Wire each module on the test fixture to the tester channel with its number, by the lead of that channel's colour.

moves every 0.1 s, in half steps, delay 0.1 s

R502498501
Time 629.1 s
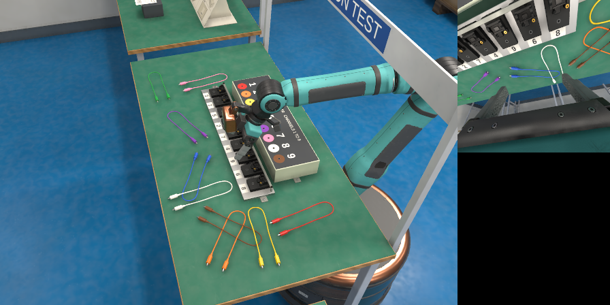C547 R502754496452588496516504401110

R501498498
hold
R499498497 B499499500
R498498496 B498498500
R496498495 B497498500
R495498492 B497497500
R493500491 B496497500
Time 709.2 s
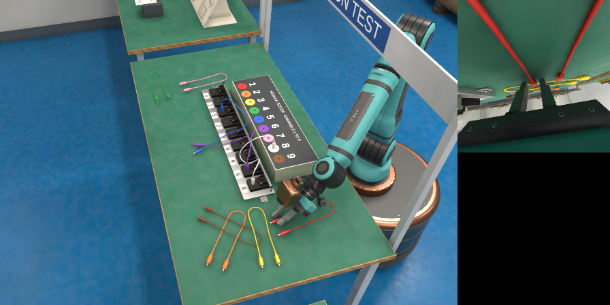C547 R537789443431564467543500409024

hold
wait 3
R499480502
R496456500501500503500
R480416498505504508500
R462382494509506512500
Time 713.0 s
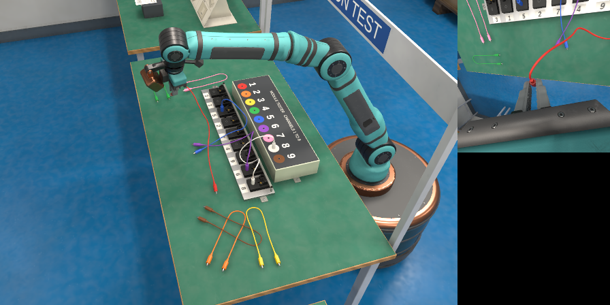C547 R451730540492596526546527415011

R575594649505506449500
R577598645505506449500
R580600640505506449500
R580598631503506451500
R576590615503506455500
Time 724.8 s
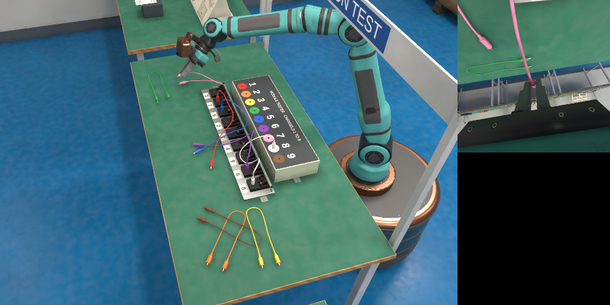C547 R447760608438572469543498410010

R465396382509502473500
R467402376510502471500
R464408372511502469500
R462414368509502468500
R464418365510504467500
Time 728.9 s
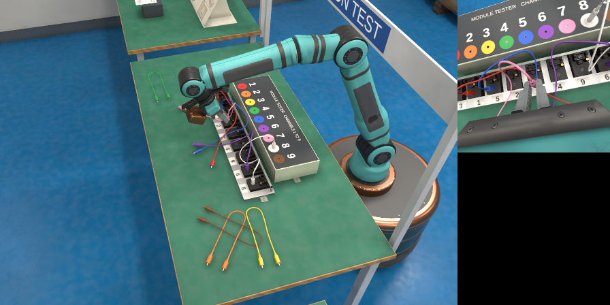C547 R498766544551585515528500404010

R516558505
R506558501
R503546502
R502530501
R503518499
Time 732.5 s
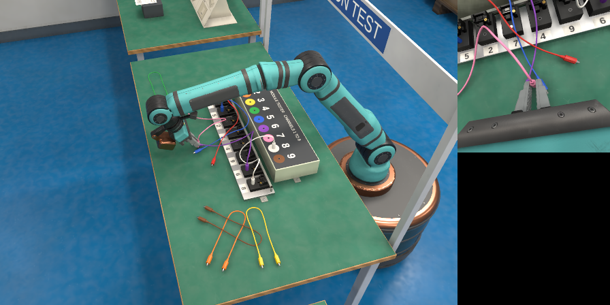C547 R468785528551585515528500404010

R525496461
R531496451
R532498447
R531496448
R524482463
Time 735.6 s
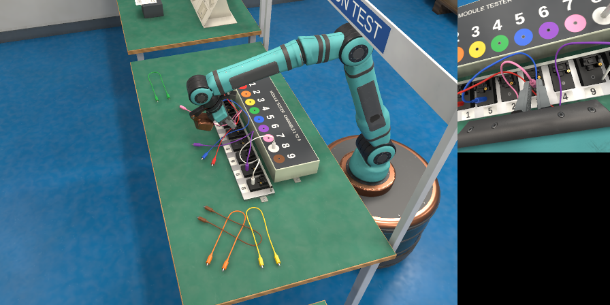C547 R503776545551585515528500404011

R499502506
R497500510
R497504510
R497508505
hold
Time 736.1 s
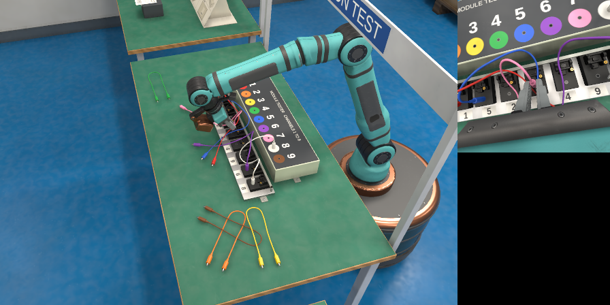C547 R502778546551585515528500404011

R498502499
R499500495
R498498492
R498498492
hold
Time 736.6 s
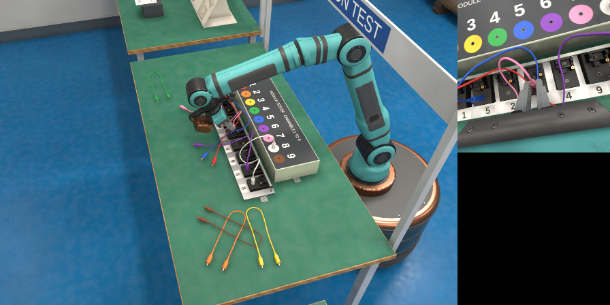C547 R502779545551585515528500404011

R501502498
R500506500
R498508499
R494508499
R492510498
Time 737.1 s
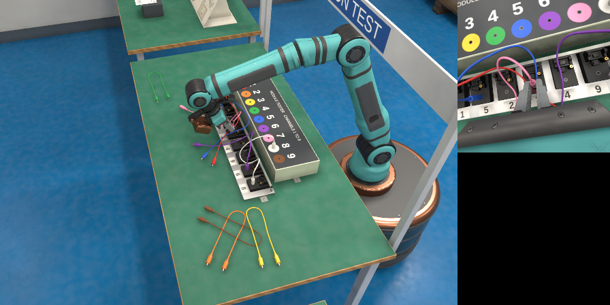C547 R501780545551584515528500404011

R492514498
R494518499
R498522499
R500522500
hold
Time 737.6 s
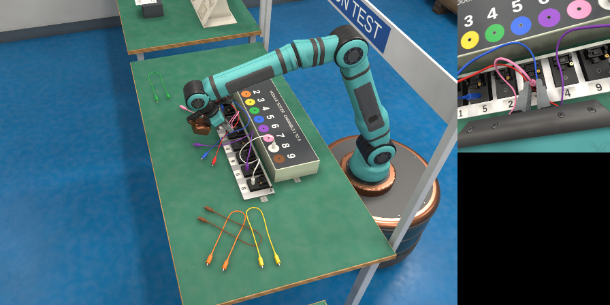C547 R500781544552584515528500404011

hold
hold
R500504500
R500496500
R500494500
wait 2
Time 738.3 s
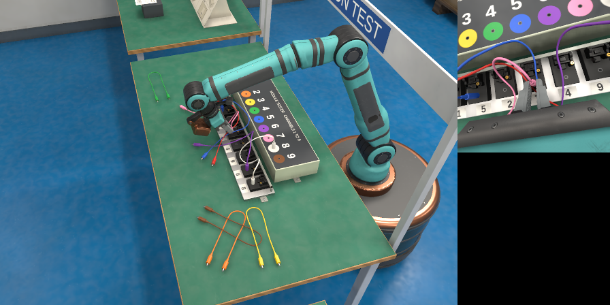C547 R500781544552584515528500404011

hold
R502496501500500500500
hold
hold
hold
R502498501
hold
hold
hold
R502498501500500500512
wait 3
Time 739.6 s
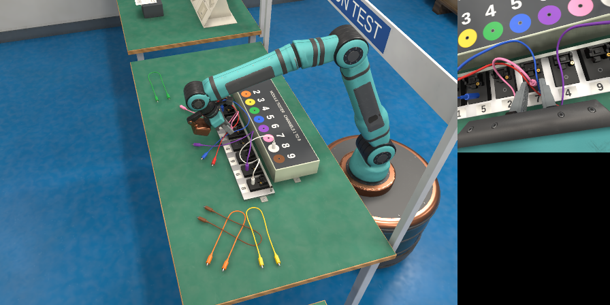C547 R500781544552584515528500404023

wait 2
R494482499501500503500
R482464494
R465434489
R449408484498498503500
R444390474495496509500
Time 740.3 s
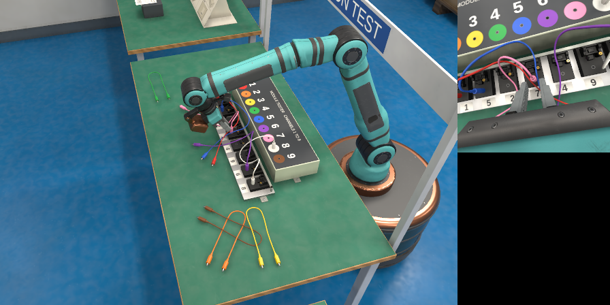C547 R496775543551585515528500404023

R448384458490494513500
R469386431481488521500
R493396403470480527500
R516414375463472527500
R533434357460468525500
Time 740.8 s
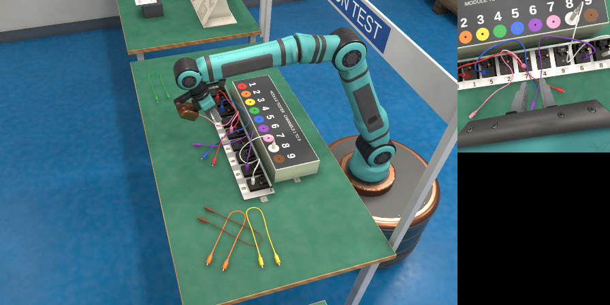C547 R489754531539592508536493407023

R543458344460464520500
R548476340460462516500
R552488338461462514500
R552492338462460513500
R555496337464460514500
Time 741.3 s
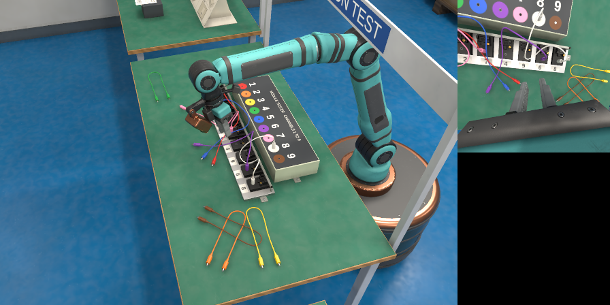C547 R497747500527596492559477423023

R553500336463458515500
R550506337462458517500
R548512336464458518500
R545522338464458521500
R545530338465458524500
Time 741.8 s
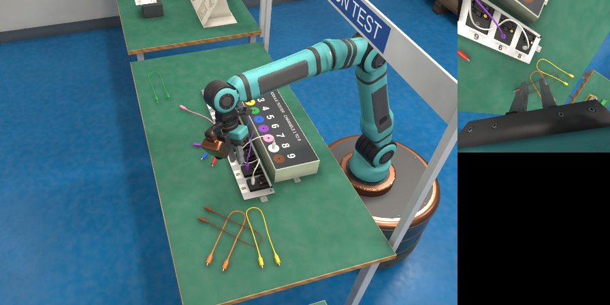C547 R506748468521595476581469450023

R544540343464458525500
R545548345466458526500
R544562352468458527500
R543570356469458528500
R543578360471460529500
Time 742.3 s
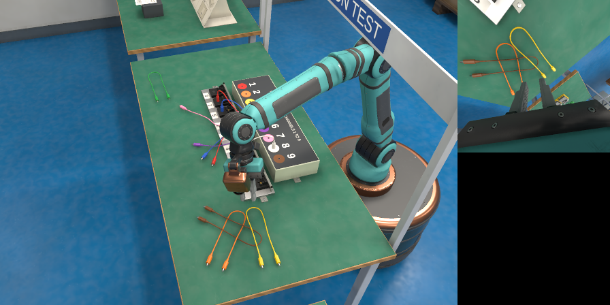C547 R514757436515591460596477483023

R542578367471462529500
R539572384474468529500
R535560402479474524500
R526542432484482519500
R517528456490488513500
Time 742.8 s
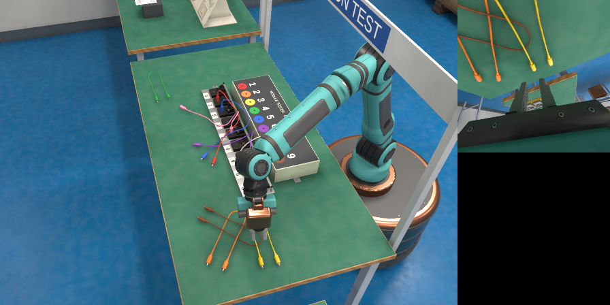C547 R522772412509585448600495509023

R510516476
R506508485497496505500
hold
hold
hold
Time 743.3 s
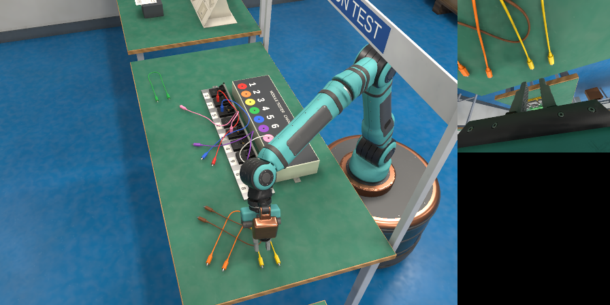C547 R523775407507584446599500513023

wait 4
R501496503
hold
hold
R501500503494498499500
R502508501486498496500
R501524498473496495500
R502540497462496494500
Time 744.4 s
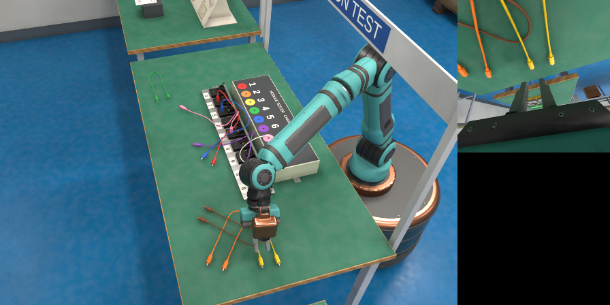C547 R523776407508581442599500514023

R499554497459496494500
R498562499464496495500
R498554499474498496500
R500540500
R502520501
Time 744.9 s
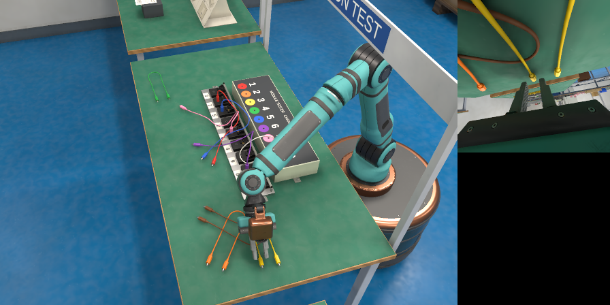C547 R523787406513566426599500517023

R501508503497500501476
hold
hold
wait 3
R501482503
R498458503
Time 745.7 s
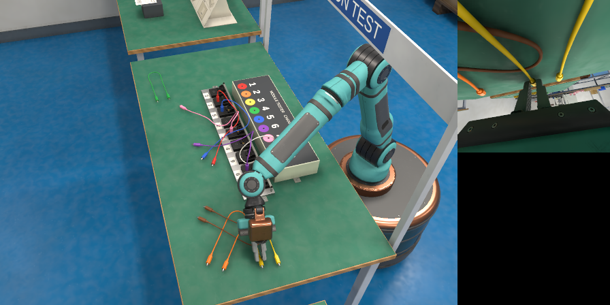C547 R523789406513564424599500517011

R491414507501502498500
R483374509503502499500
R474342512504504498500
R465326516505504496500
R457318518505506496500
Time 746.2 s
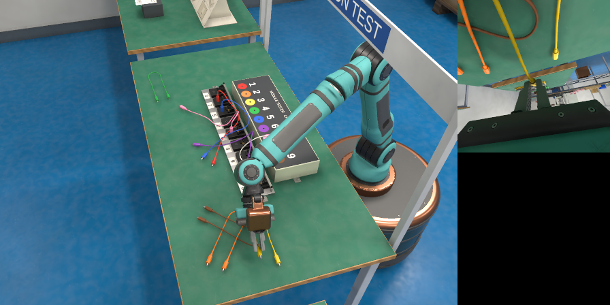C547 R521773407512565425599499516011

R453316521506506497500
R447316527506508497500
R442320535508508495500
R430328547510510494500
R420340560511512493500
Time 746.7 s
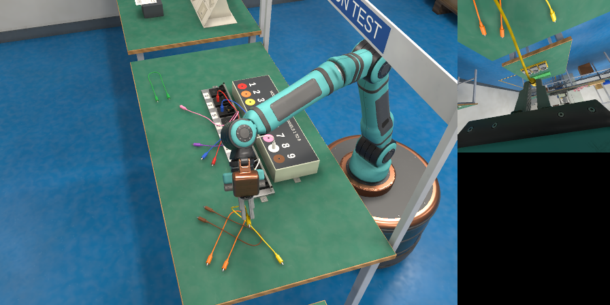C547 R510737411511568428599496511011

R406360579514516492500
R397380599517518491500
R387406619518520492500
R384428633519522491500
R384452645519522491500
